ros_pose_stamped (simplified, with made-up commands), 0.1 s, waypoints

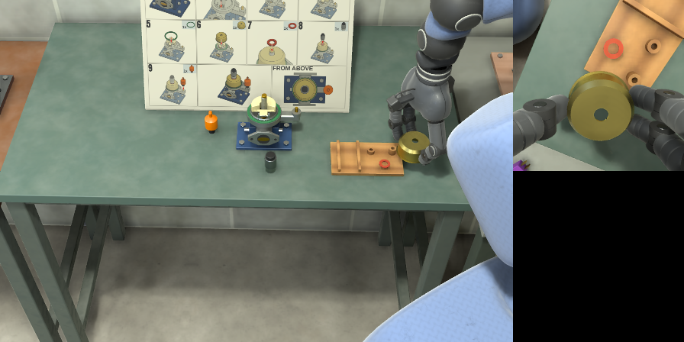R 600 -177 71, 3 0 -100, 99 11 3, 52, tips 0 -37 176, 15 37 178, -15 37 178. Base. Camera -232 378 1070, 64 -18 -75, -28 -96 -1
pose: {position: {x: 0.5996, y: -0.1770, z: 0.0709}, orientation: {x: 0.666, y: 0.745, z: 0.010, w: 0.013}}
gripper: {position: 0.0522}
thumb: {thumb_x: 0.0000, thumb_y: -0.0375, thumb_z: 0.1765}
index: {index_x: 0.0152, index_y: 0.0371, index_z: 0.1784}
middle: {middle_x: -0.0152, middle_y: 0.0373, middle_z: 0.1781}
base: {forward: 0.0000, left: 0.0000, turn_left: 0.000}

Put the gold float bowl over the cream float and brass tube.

pose: {position: {x: 0.6542, y: -0.0940, z: 0.1072}, orientation: {x: 0.634, y: 0.773, z: 0.010, w: 0.011}}
gripper: {position: 0.0371}
thumb: {thumb_x: 0.0000, thumb_y: -0.0310, thumb_z: 0.1754}
index: {index_x: 0.0152, index_y: 0.0332, index_z: 0.1771}
middle: {middle_x: -0.0152, middle_y: 0.0328, middle_z: 0.1771}
